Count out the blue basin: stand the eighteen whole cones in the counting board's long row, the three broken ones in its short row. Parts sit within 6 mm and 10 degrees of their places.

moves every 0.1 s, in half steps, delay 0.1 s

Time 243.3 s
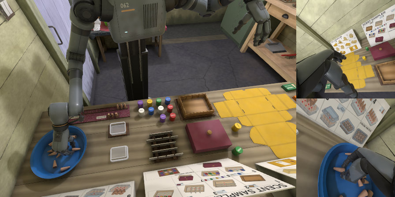C551 R404677304500600502488502401004t517531624i525559625m506544571r487541563e399618416 L613582400500600500449500586096t517513622i529394623m506393625r482393621e594583493

R501446515
R506436532
R511450564
R517472596499502498500
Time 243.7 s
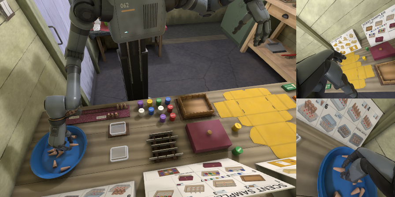C551 R405666307500600502488502401004t517531624i525559625m506544571r487541563e396616420 L613582399500600500449500586096t517513622i529394623m506393625r482393621e594583493

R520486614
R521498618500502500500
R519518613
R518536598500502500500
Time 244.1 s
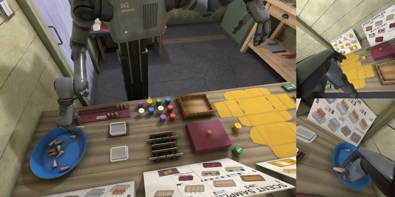C551 R409662331500600501487501401004t517531624i525559625m506544571r487541563e399612443 L613582400500600500449500586096t517513622i529394623m506393625r482393621e594583493

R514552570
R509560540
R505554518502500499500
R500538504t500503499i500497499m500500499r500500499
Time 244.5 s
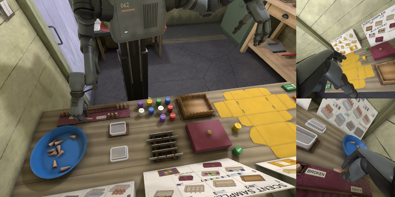C551 R413672347500600501486501401000t517534624i524556625m506544571r487541563e407608458 L613582400500600500449500586096t517513622i529394623m506393625r482393621e594583493

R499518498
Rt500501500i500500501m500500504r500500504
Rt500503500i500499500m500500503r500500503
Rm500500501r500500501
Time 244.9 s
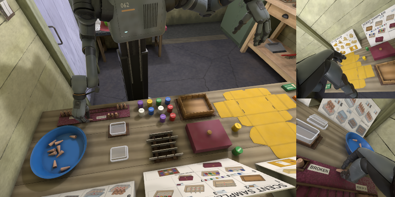C551 R413677347500600501486501401000t517534623i524555624m506544571r487541563e408608457 L613582400500600500449500586096t517513622i529394623m506393625r482393621e594583493

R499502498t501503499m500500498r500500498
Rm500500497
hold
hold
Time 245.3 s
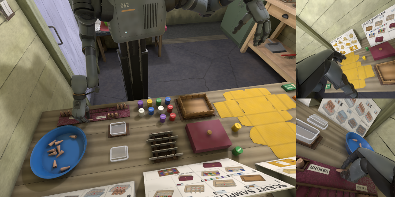C551 R413677347500600501486501401000t517534623i524555625m506544571r487541563e408608457 L613582400500600500449500586096t517513622i529394623m506393625r482393621e594583493

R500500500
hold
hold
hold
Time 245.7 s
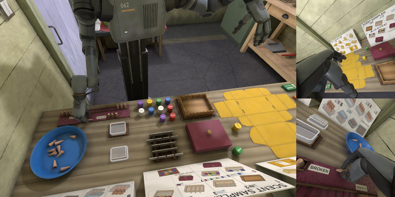C551 R413676347500600501486501401000t517534623i524555625m506544570r487540563e408608457 L613582400500600500449500586096t517513622i529394623m506393625r482393621e594583493

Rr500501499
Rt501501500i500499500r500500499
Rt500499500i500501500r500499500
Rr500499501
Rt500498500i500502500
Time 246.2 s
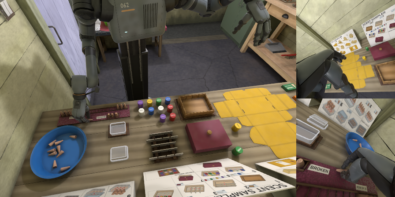C551 R413676347500600501486501401000t517533623i524556625m506544570r487540563e408608457 L613582400500600500449500586096t517513622i529394623m506393625r482393621e594583493

Rt500498500i500503500
Rt500496500i500504500
Rt500494500i501507500m500500502r500500501
Rt500496500m500500503r500500502
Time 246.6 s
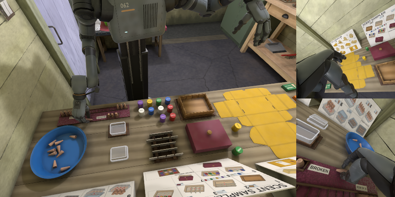C551 R413677347500600501486501401005t517530623i525559625m506544570r487540563e408608457 L613582400500600500449500586096t517513622i529394623m506393625r482393621e594583493

Rt500499500m500500504r500500503
Rt500501500
Rm500500502
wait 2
R507506502504500533500e521514492
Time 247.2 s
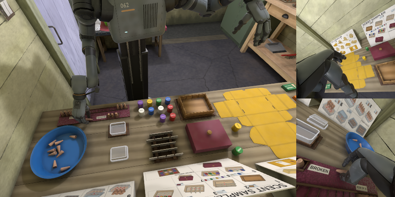C551 R413677347500600501486501401009t517528623i525564625m506544575r487540566e408608457 L613582400500600500449500586096t517513622i529394623m506393625r482393621e594583493

R516510503505500564500e517524477
R524508502505498581500e510532460
R524510502507494585500e510538447
R522510500505492571500t501499501e504532447
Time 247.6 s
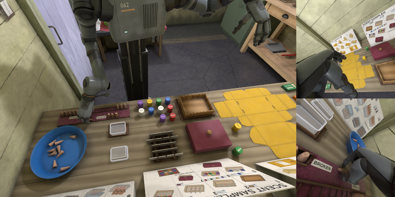C551 R415677348462592505487500401008t516529623i525564625m506544575r487540566e410613453 L613582400500600500449500586096t517513622i529394623m506393625r482393621e594583493

R513508499505494547500e499520458
R506506500503496525500t502499501
hold
R499502503501500502500
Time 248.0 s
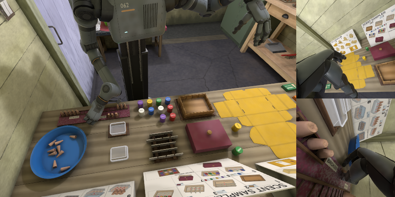C551 R417678348430571505492499400009t516528624i525564625m506544575r487540566e411618444 L613582400501600500449500586096t517513622i529394623m506393625r482393621e594583493

Rt503499500
hold
hold
hold
R498502501
